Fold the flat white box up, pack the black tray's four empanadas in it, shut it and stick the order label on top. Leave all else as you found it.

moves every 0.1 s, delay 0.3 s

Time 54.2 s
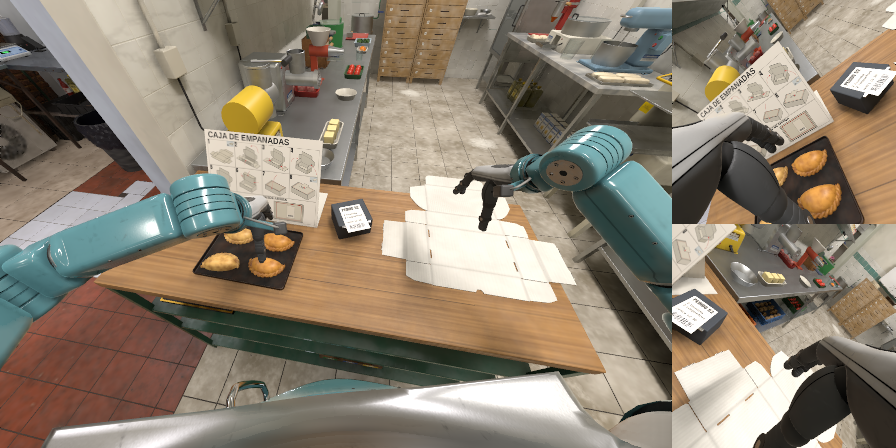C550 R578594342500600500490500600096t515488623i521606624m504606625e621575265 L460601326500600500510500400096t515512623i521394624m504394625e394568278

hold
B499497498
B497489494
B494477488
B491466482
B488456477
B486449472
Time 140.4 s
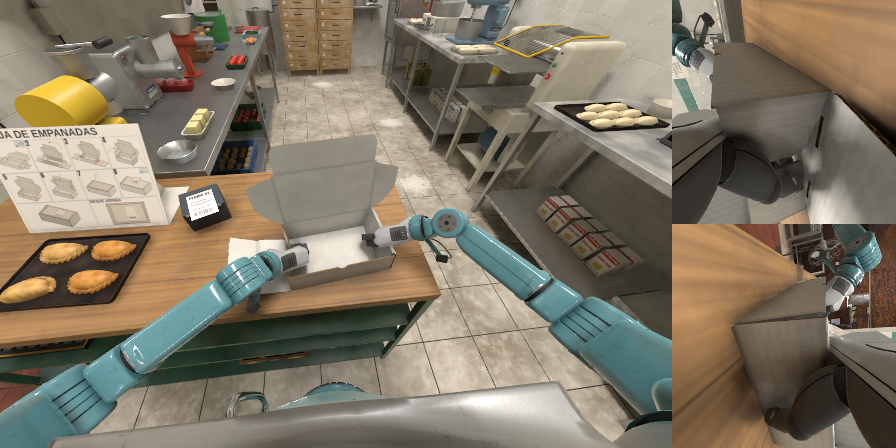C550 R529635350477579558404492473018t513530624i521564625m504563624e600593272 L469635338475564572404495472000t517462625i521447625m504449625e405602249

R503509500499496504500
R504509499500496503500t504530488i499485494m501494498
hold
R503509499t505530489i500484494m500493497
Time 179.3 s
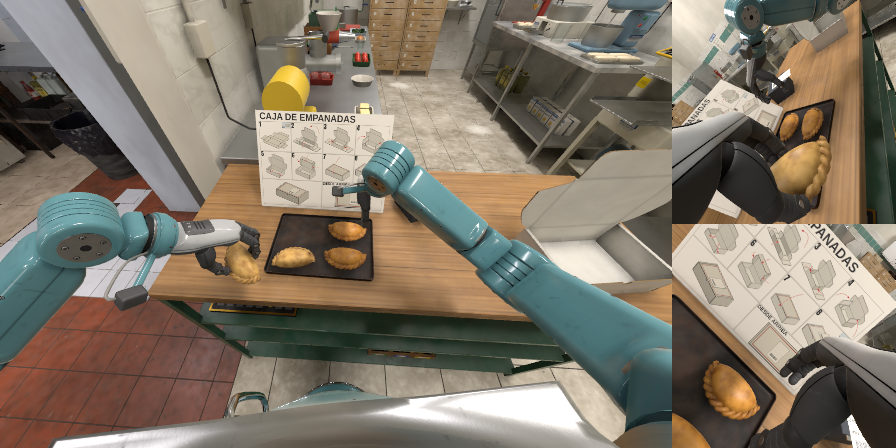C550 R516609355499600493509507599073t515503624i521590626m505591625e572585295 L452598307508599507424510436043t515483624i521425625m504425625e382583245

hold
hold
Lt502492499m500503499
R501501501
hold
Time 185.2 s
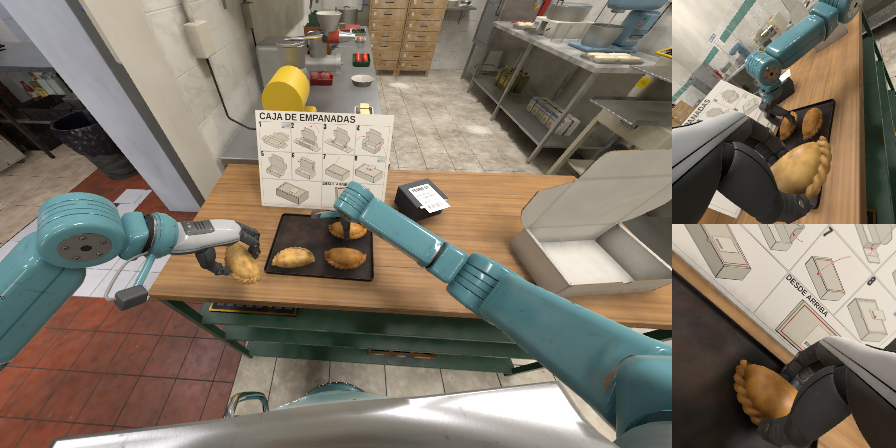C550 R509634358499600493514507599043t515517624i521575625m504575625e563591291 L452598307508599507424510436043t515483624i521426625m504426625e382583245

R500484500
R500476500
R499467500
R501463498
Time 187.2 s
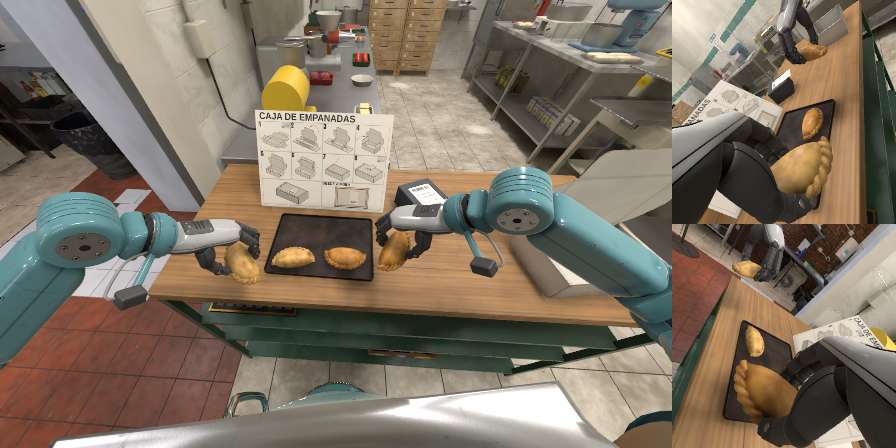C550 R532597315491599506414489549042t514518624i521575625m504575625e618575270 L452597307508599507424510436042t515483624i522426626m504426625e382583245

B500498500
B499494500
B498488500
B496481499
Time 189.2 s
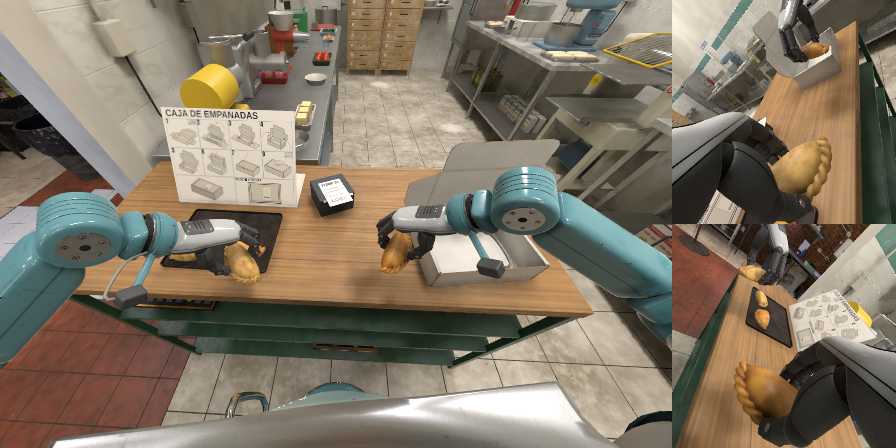C550 R532597315491599505414490550042t514518624i521575625m504575625e622575269 L452598307508599507424510436043t516483624i521426625m504426625e386583245

R500500500 Lt499492499 B488431498
B488433498
B489436499
B489439499
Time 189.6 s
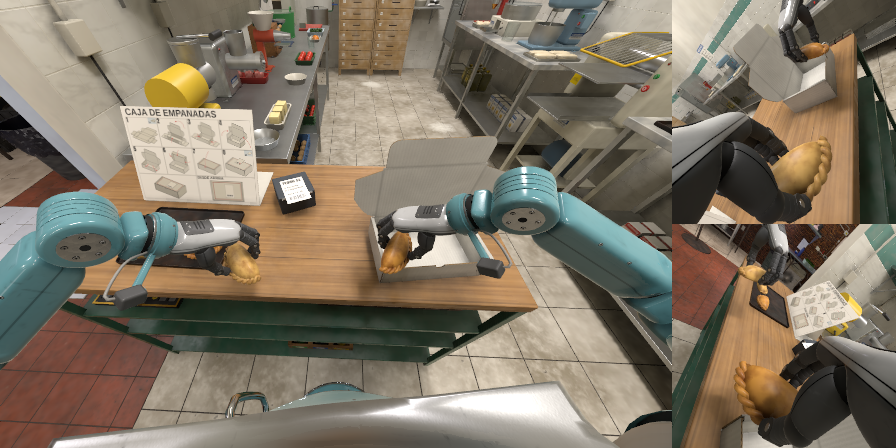C550 R532597315491599505414490550042t514518624i521575625m504575625e622575269 L452597307508599507424510436043t516483624i521426625m504426625e386583245

B490442499
B491446498
B491451499
B492456499
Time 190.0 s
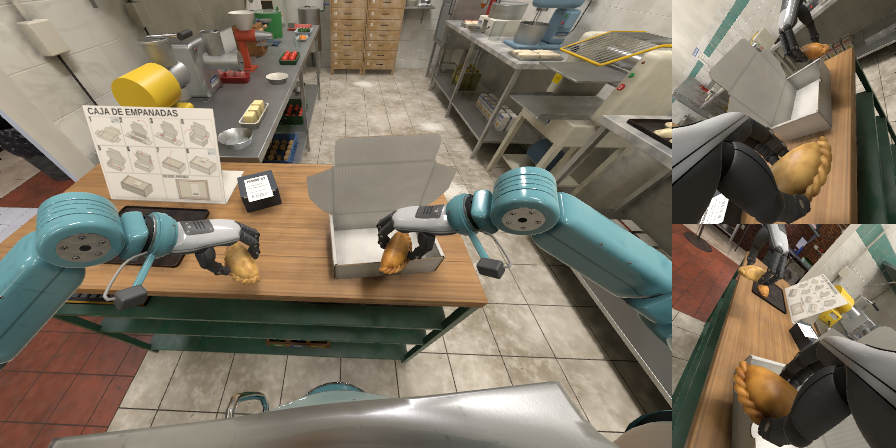C550 R532597315491599505414490550042t514518624i521575625m504575625e621575269 L452597307508599507424510436042t514483624i521426625m504425625e385583245

B493461499
B494466499
B495472499
B496478499
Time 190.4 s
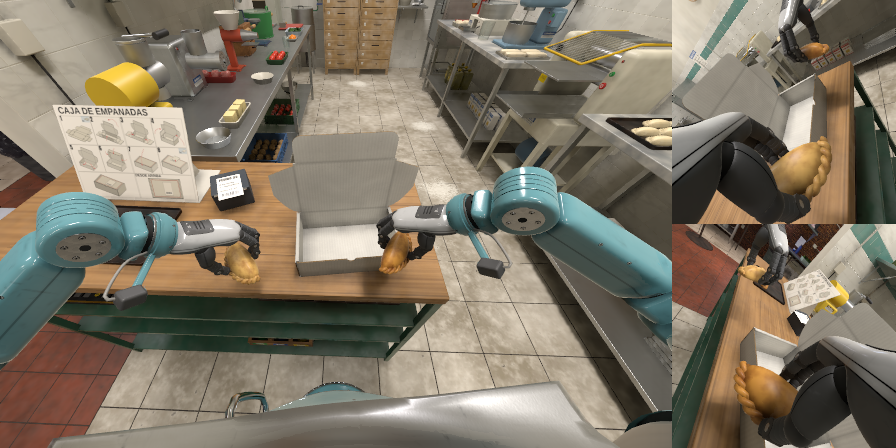C550 R532597315491599505414490549042t514518624i521575625m504575625e620575269 L452597307508599507424510436042t514483624i521426625m504425625e384583245

B497485500
B499491500
hold
Rt502508499
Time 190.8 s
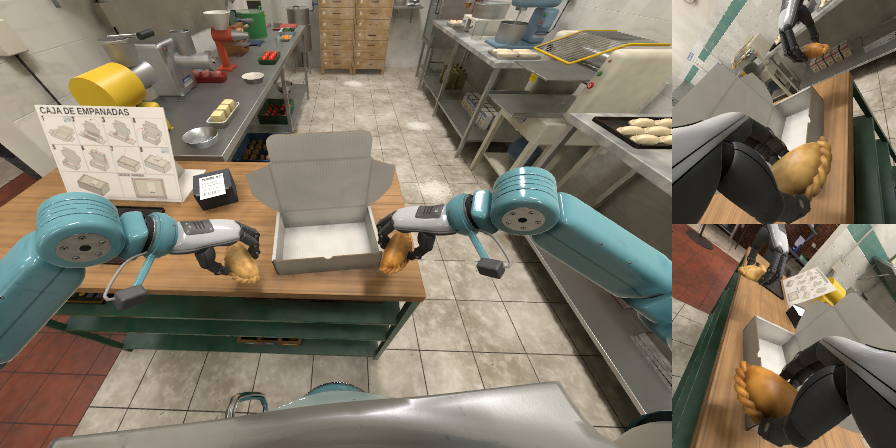C550 R532597315491599505414490549042t514518624i521575625m504575625e618575270 L452597307508599507424510436042t514483624i521426625m504425625e383583245

hold
hold
Rt501510498i500494499m500496499
Lt502492499
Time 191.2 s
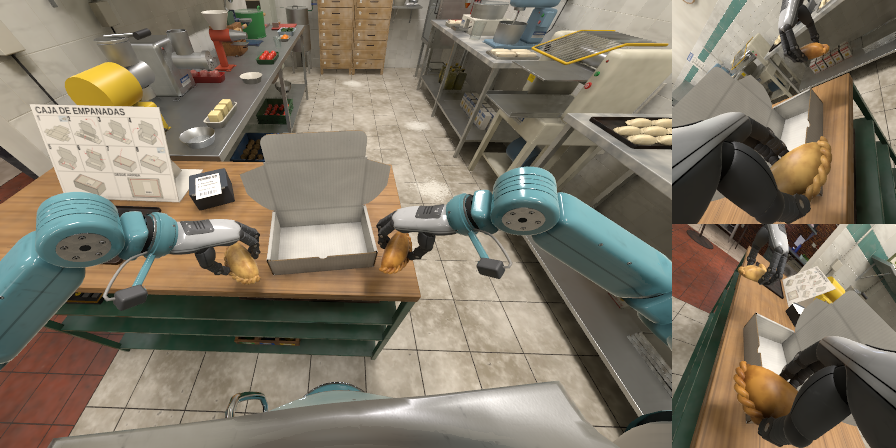C550 R532597315491599505414490550042t515518624i521575625m504575625e618575269 L452598307508599507424510436042t514483624i521426625m504425625e382583245

hold
hold
L505501510501494499500
L511504523503486499500
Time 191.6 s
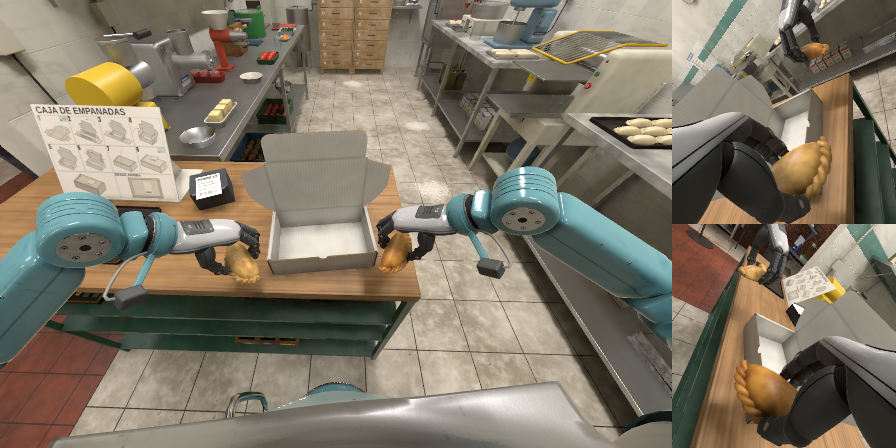C550 R532597315491599505414490550042t516518624i521575625m504575625e618575270 L452597307508599507424510436042t515483624i521426625m504425625e382583245

Rt499509499m500496500 L519506537505477498500
L524507548507471497500
L528508554508467497500
L529509556508465497500
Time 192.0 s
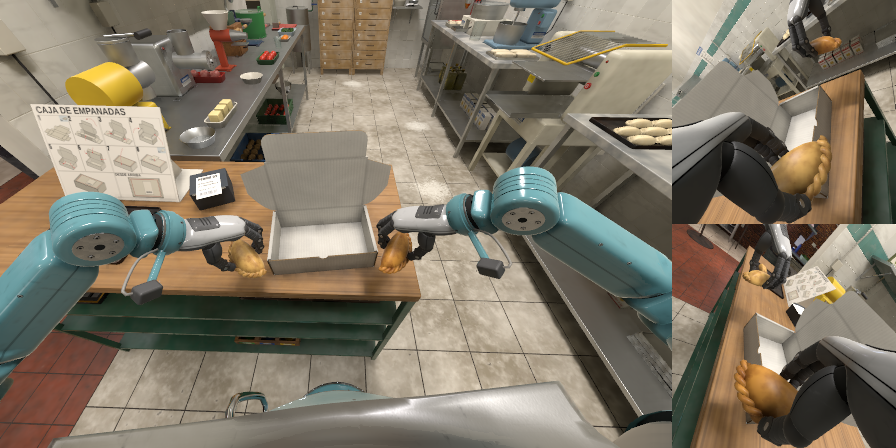C550 R532597315491599505414490550041t516518624i521575625m504575625e618575270 L455599314508599511433513427043t516483624i521426625m504426625e389588251

L529509556509466497500
L527509553508468497500
L522506542507474498500e548502522
L516504530505481499500t499492499e529494519
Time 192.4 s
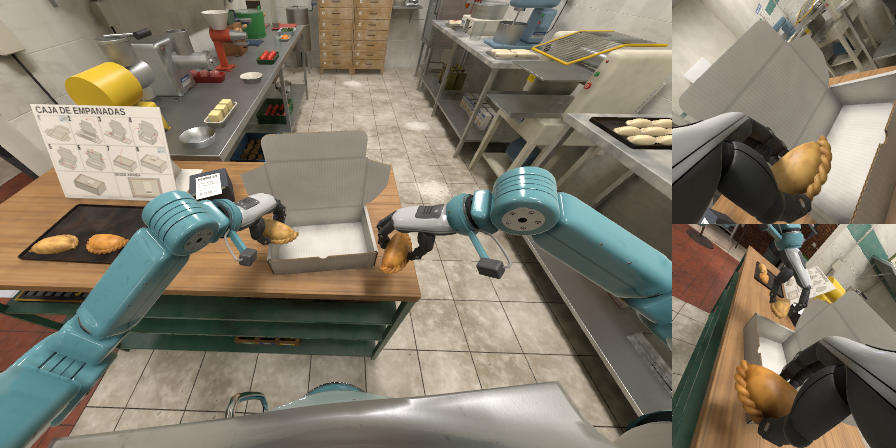C550 R532597315491599505414490550041t515518624i521575625m504575626e618575270 L466603337504597523475524406042t516483624i521426625m504426625e413598263

L508502516503490499500e513494512
hold
L500500500501499500500
hold
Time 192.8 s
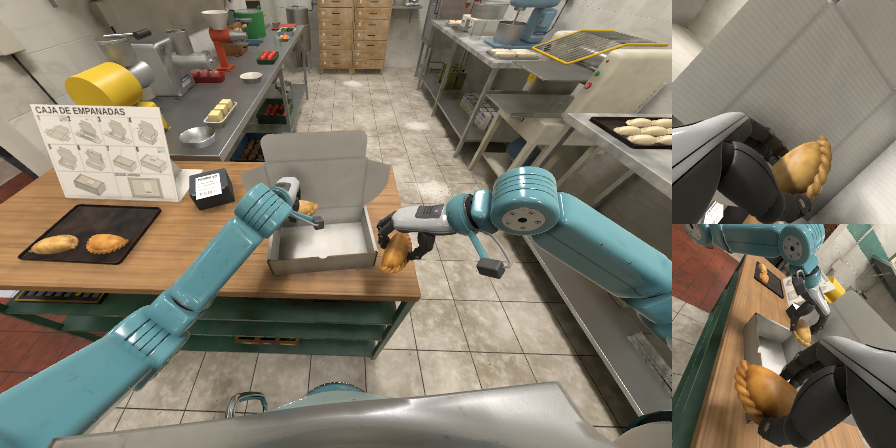C550 R532597315491599505414490550041t514518624i521575625m504575626e618575270 L474605353497595531508531405042t515483624i521426625m504426625e427597271

hold
L500511500
L499523500
L499533500
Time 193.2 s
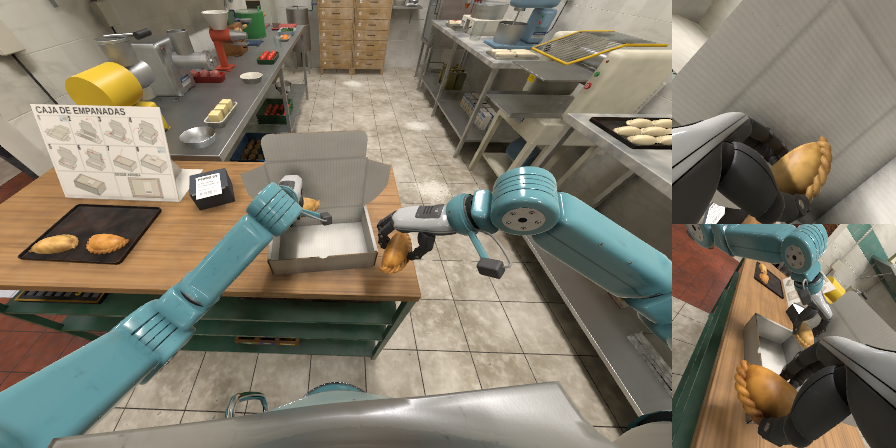C550 R532597315491599505414490550041t514518624i521575625m504575626e618575270 L474605354497595532510532406042t514483624i521426625m504426625e428597271

L500537500
L500538500
L500535500e499506490
L500528500e499504494
